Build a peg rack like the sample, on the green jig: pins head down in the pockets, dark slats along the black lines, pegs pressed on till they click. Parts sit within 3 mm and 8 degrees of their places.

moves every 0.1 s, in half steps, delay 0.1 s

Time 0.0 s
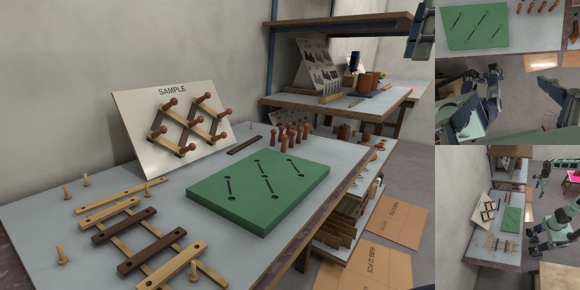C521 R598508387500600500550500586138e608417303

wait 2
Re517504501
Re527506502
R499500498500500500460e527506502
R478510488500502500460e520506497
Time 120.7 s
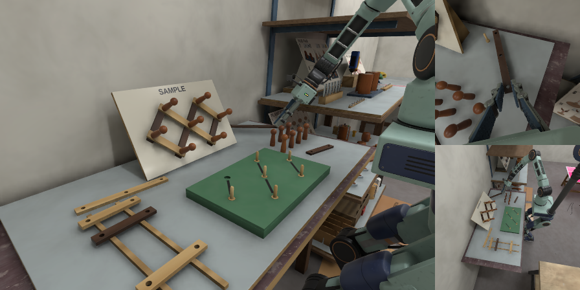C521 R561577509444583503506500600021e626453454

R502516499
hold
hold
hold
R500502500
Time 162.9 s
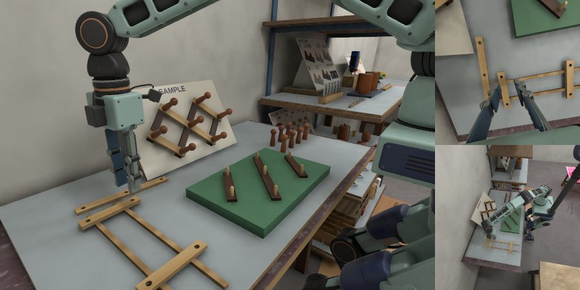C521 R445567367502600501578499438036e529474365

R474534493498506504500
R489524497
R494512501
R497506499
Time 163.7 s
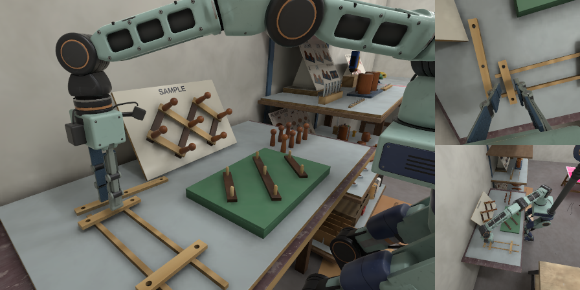C521 R438575365500600500575500433036e524489367

R500514500
R502526499500502500500
R502524499
R499512498
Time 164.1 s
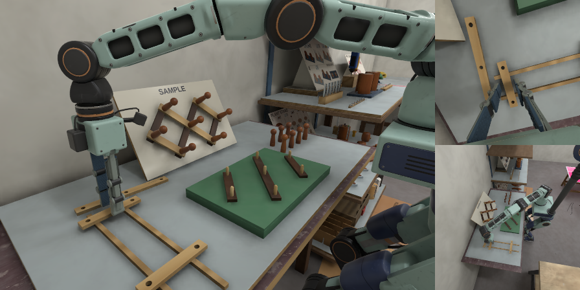C521 R439578365501600500574500433036e524490367

hold
R500502500
hold
hold
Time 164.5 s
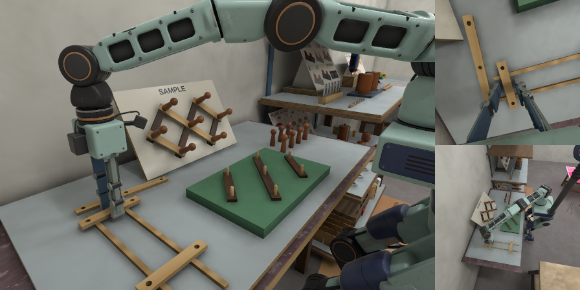C521 R438579365500600500574500433036e524491367

R500500500500500500464
hold
hold
hold
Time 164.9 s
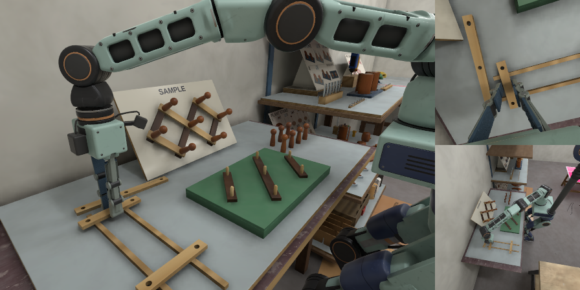C521 R438579365500600500574500433021e524491367

hold
hold
R500496500
R505470504
R513446509500502500500
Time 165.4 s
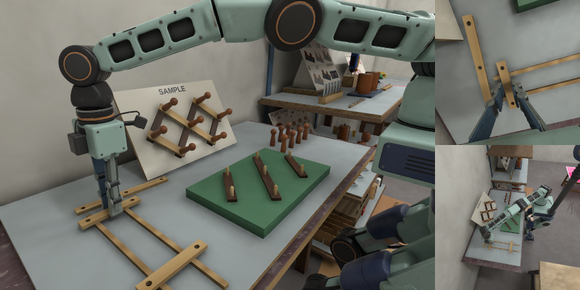C521 R438579365500600500574500433021e524491367

R535444523500510500500
R561460537502516499500
R579470547502518499500
R591478554502520499500
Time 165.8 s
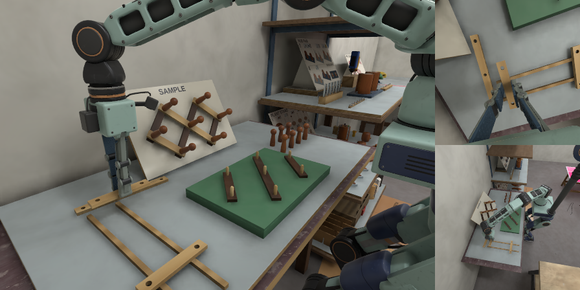C521 R446569369500600500570500428021e529472366

R598488559501522497500
R598492559501522497500
R598494559501522497500
R599492560501522497500
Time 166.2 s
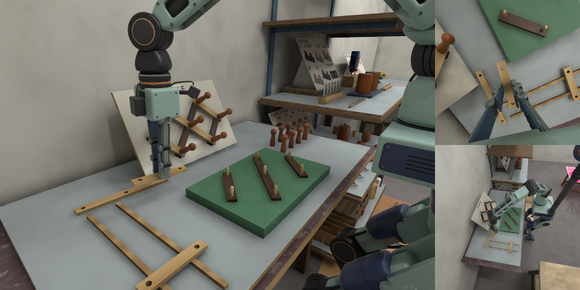C521 R466566381499600500558500418021e541452367

R599492560501524497500
R598492559501522497500
R598492559501522497500
R598492559501522497500
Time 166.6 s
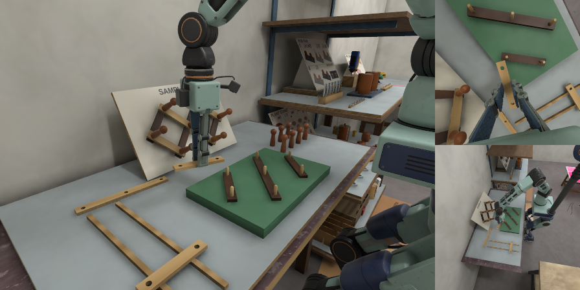C521 R488564394499600500543500410021e552439371

R597492560501522497500
R595492558501522497500
R597492560501522497500
R599494560501522497500
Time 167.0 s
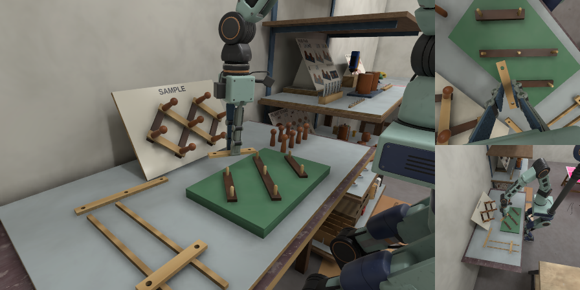C521 R509562406499600500528500404021e562430376

R598496559501522497500
R595500558502522499500
R580508549502518499500
R556520533501512497500
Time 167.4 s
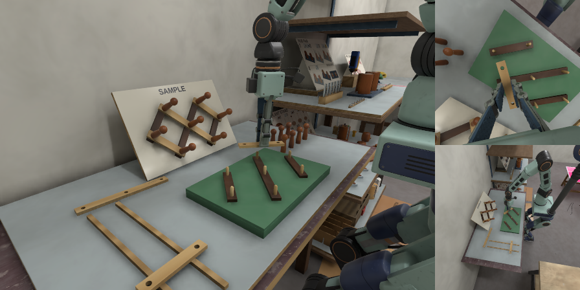C521 R530562419499600500511500401021e572424382

R531524519501506497500
R513522509
R502512503
R499506498500500500500
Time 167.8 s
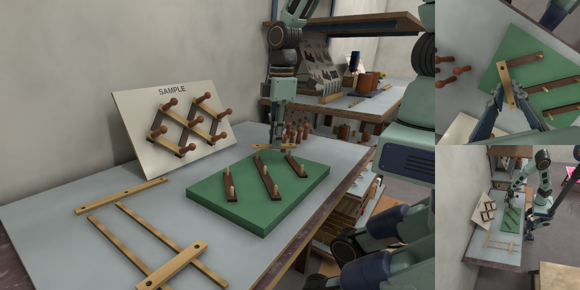C521 R538566423500600500505500400021e571425385

hold
hold
hold
R501502497
R499506494
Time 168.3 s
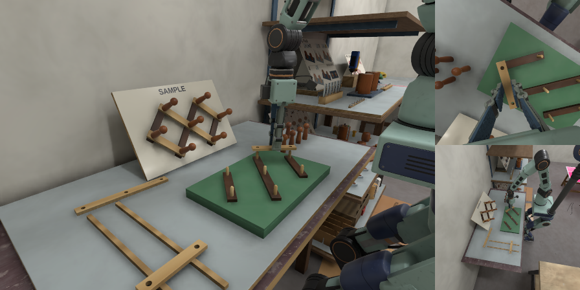C521 R538567423500600500505500400021e570425386

R500514496
R501516497
R502512499
R500504500
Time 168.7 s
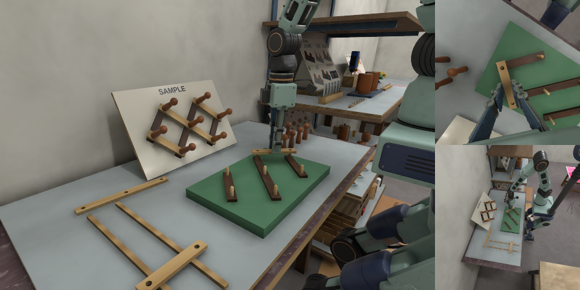C521 R538570422500600500505500400021e569426386

hold
hold
R500510500
R500520500
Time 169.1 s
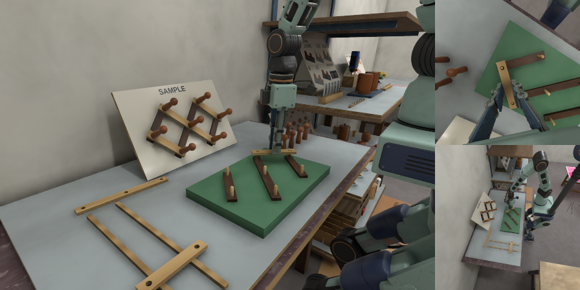C521 R538570422500600500505500400021e568426386

R500520500
R500514500
hold
R500502500
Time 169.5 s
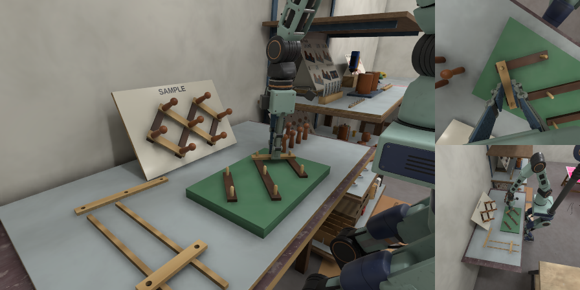C521 R538574422500600500505500400021e565428388

hold
hold
R500502500500500500515
hold
hold
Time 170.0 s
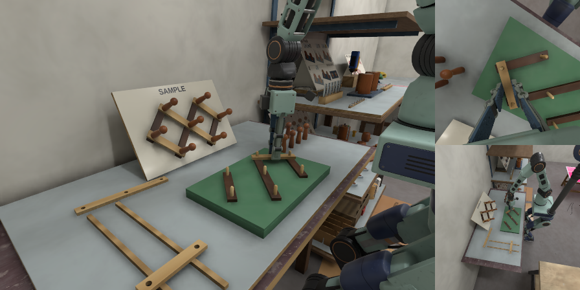C521 R538574422500600500505500400028e565428388

hold
R499484498
R496456498
R475440490500494500500
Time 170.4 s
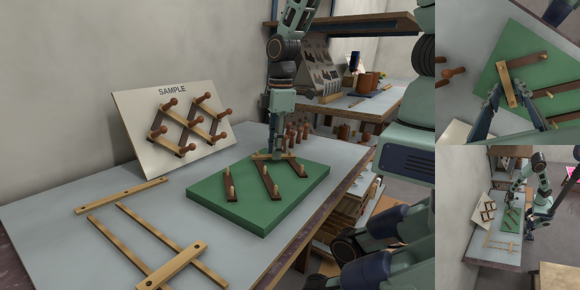C521 R538571422500600500505500400036e566428387

R440444476500486500500
R412458465502482499500
R402476460499482498500
R396486459500480500500
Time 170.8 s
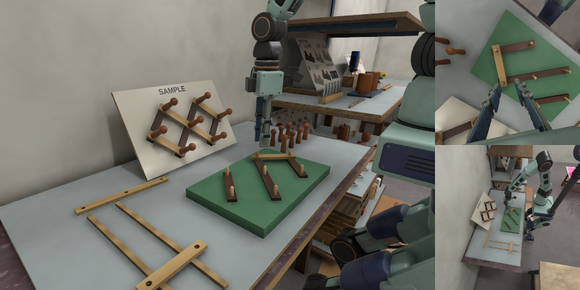C521 R524561417500600500515500401036e570425381

R395492457500480500500
R398492458498480501500
R398494458498480501500
R399494459499480503500
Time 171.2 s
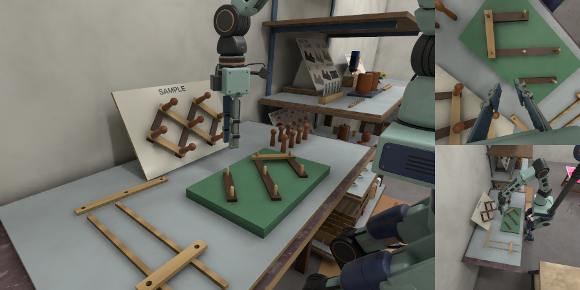C521 R502558408501600500530500404036e561431376

R399494459499480503500
R399492459499482503500
R399494459499482503500
R398494458498480501500
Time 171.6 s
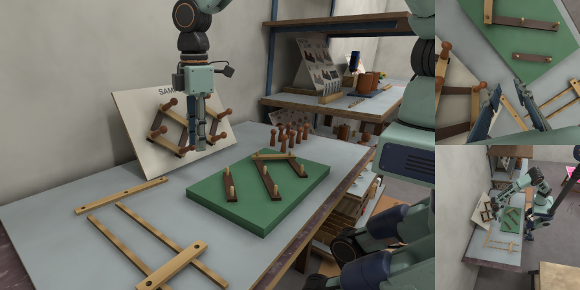C521 R480557400501600500543500410036e550440373

R399494459498480501500
R397494461499480503500
R398496458499480503500
R402506460499482503500
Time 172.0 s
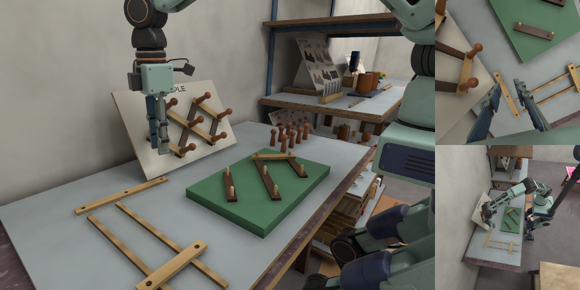C521 R458555391501600500556500417036e539453372

R412520465499482503500
R423534471499484503500
R447562479499490503500
R472584489498494501500
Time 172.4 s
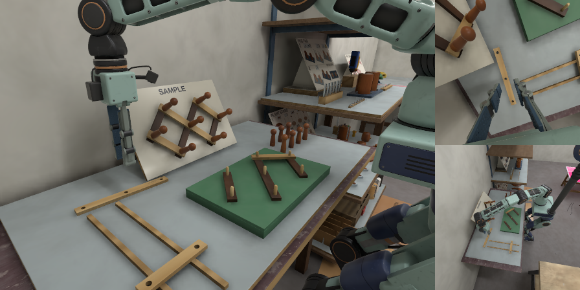C521 R440560384501600501566500425036e527476375

R488578496
R494556501
R497532499
R499518498499500503500
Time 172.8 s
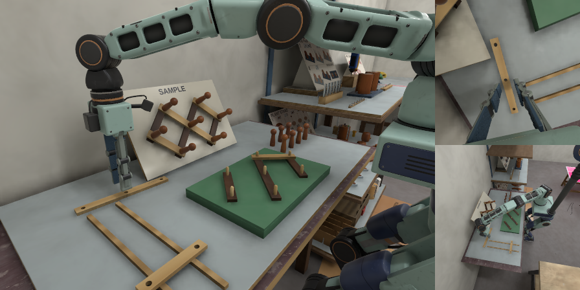C521 R438575383501600500567499426036e523490377

hold
R500502500
R498500501
hold
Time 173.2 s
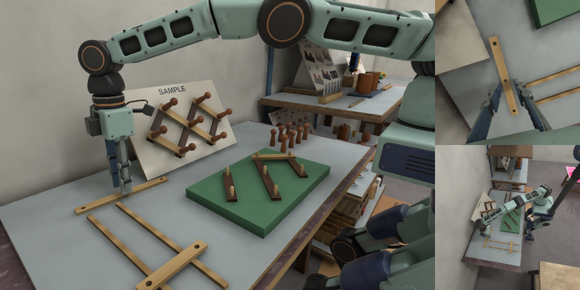C521 R438577383500600500567500426036e523490376

hold
R501502502
R500512504
R497522507500502500500
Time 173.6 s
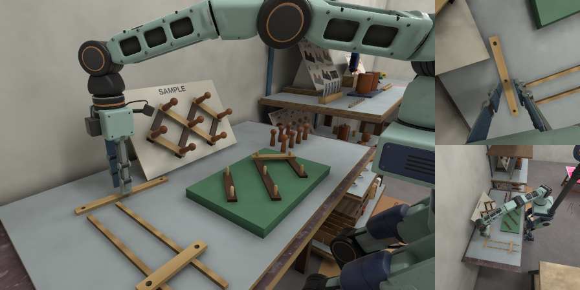C521 R438577383500600500567500426036e523490376

R499522506
R499514503
hold
R500502500
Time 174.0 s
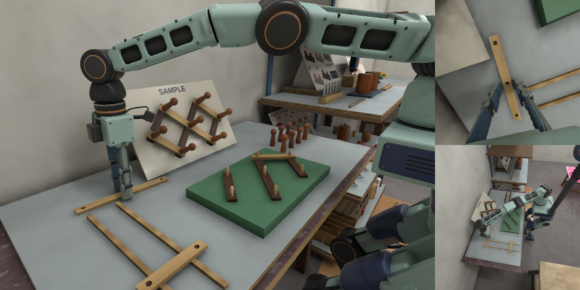C521 R437581384500600500566500425036e523493377

hold
R499500498
hold
hold
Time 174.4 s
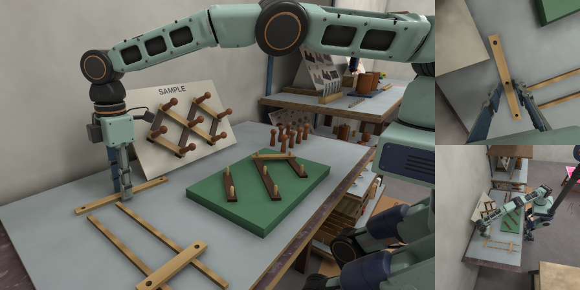C521 R437581384500600500566500425036e523493377

R500500500500500500464
hold
hold
hold
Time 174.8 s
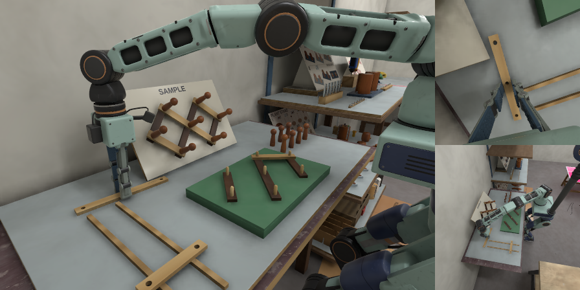C521 R437581384500600500566500425022e523493377

hold
hold
R500494500
R500468500
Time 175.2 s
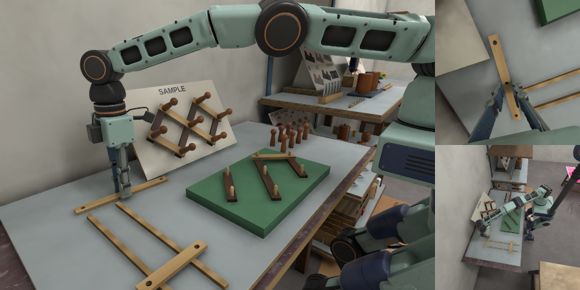C521 R437581384500600500566500425021e523493377

R500440500
R506426501500496500500
R511428503500492500500
R521440503500480500500
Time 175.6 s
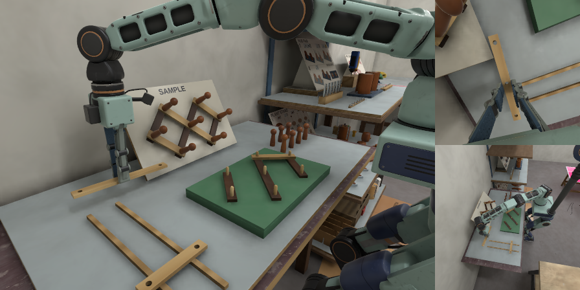C521 R438568384500600500568500427021e524486377

R534458505502468499500
R542470507502462499500
R546476506500462500500
R547482508499462498500
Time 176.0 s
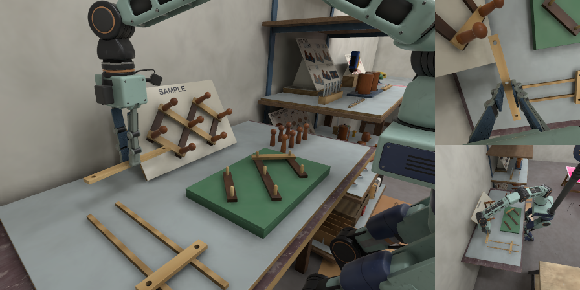C521 R445560385499600500583501445021e529470375

R549486507501462497500
R550490509502462499500
R552492508500462500500
R550492509499462498500
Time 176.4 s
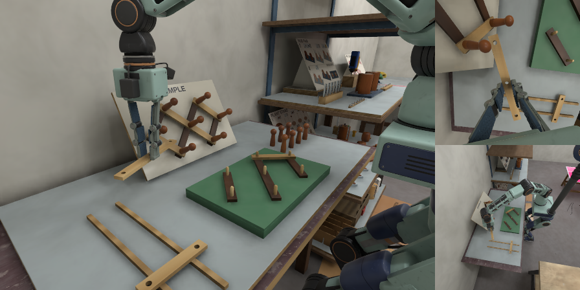C521 R456557387499600500596501471021e536457375

R550494509501462497500
R552494508502462499500
R552494508500462500500e533462503
R550494509499462498500
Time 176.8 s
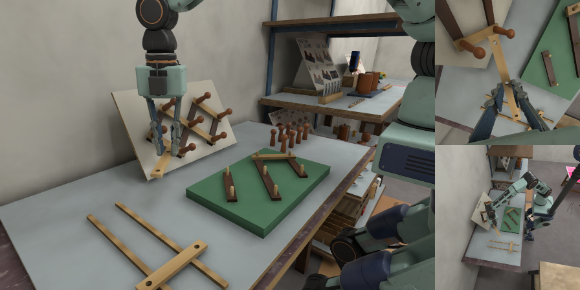C521 R468556388500600500600500500021e543447377

R550494509501462497500
R550494509502462499500
R552494508500462500500
R552494508499462498500
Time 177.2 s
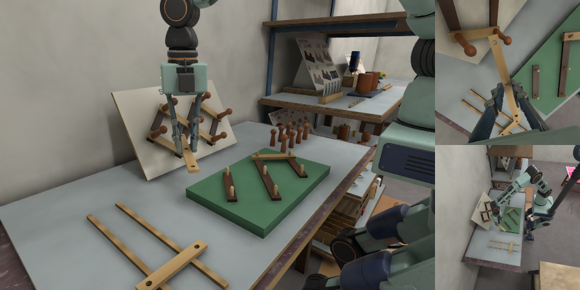C521 R479555390500600500596500528021e551439378

R552496508499462498500
R552496508500462500500
R550494509502462499500
R549494507501462497500
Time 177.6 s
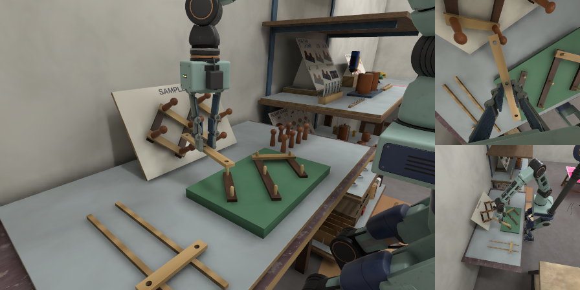C521 R490554392499600500584501555021e558433382

R552496508499460498500
R552494508500462500500
R552494508500462500500
R552494508501462497500
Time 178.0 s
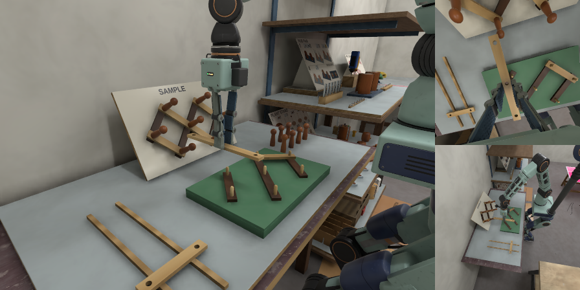C521 R501553393499600500564500577021e566427384

R552496508501462497500
R552496508499460498500
R549498507500462500500
R550500509500462500500
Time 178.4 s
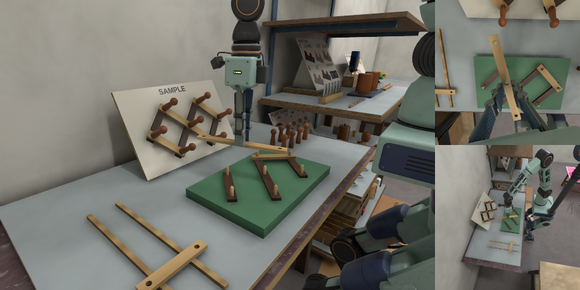C521 R512552395500600500539500592021e574423386

R552504508499462498500
R550508509499462498500
R549516507500462500500
R541528505502466499500
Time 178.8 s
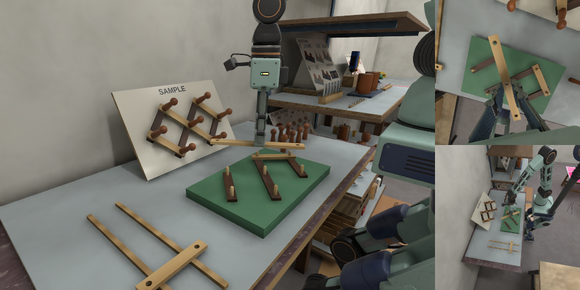C521 R523554396500600500511500599021e582420388

R531538504502472499500
R518548503
R510550501500496500500
R501538502
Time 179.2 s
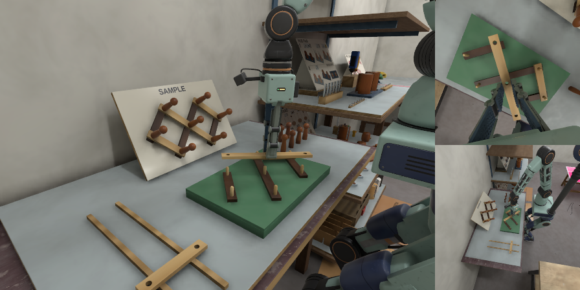C521 R529562397500600500495500600021e580421389

R500522500
R500508500500500500500
hold
hold
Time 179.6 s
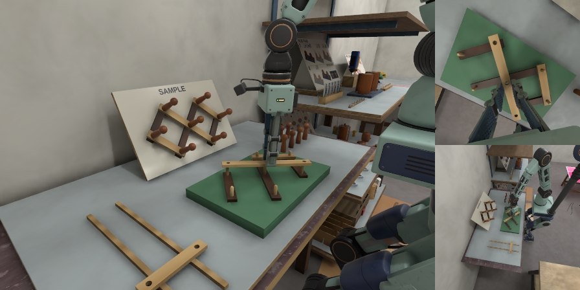C521 R529567397500600500494500600021e575423390

hold
R499502503
R499506506500498500500
R499512506
R500516500
R500512500
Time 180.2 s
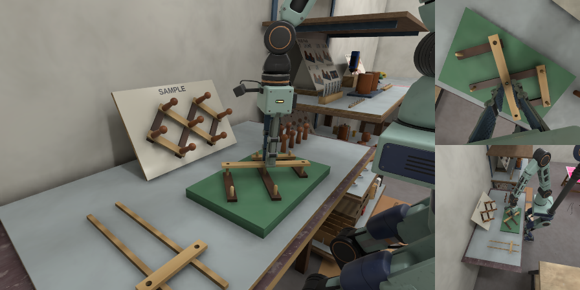C521 R529568398500600500494500600021e574424391

hold
hold
hold
hold
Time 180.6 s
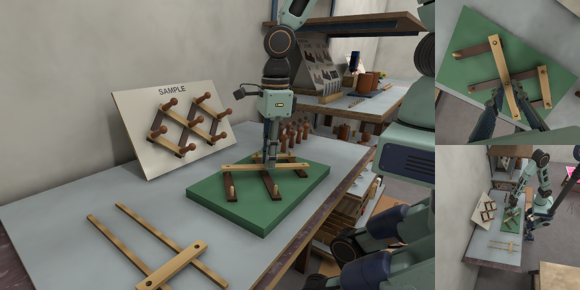C521 R529570398500600500494500600021e572425391

hold
R502510499
R502520499
R500522500
R500514500
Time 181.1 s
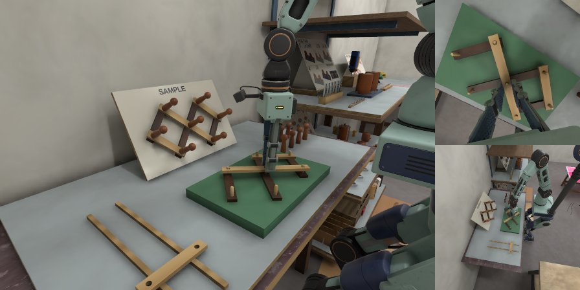C521 R529572398500600500494500600021e571425392

R500506500
hold
hold
R500502500500500500515
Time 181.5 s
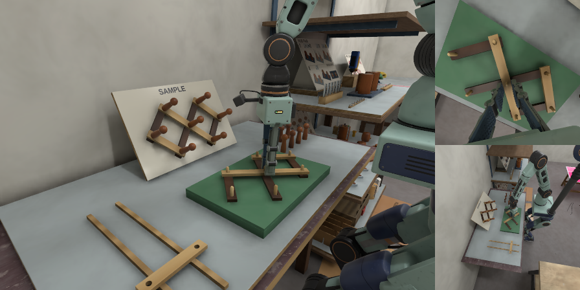C521 R529573398500600500494500600021e569426392

hold
hold
hold
R500484500
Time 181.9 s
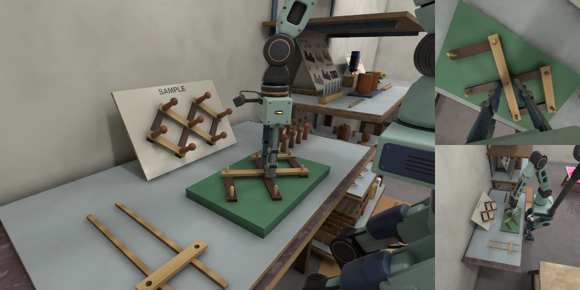C521 R529574398500600500494500600036e569427392

R500458500
R493438488500496500500
R477434467500490500500
R459450443500482500500
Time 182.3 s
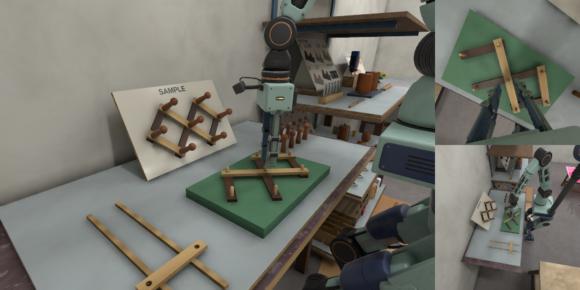C521 R528564396500600500491500600037e576423390

R446474425500476500500
R441498417499474498500
R439510413499474498500
R440514415498472501500
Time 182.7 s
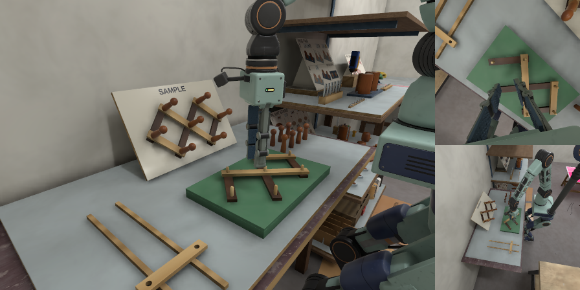C521 R516559380501600501474499597037e574423386

R441514414499472503500
R441514414498474501500
R441514414498474501500
R440514415498472501500
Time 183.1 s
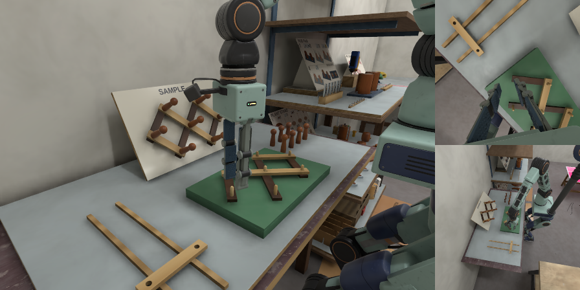C521 R503562362501600501456500590037e563430380

R440514415498472501500
R440514415498474501500
R441514417499474503500e456546457
R442518416499474503500
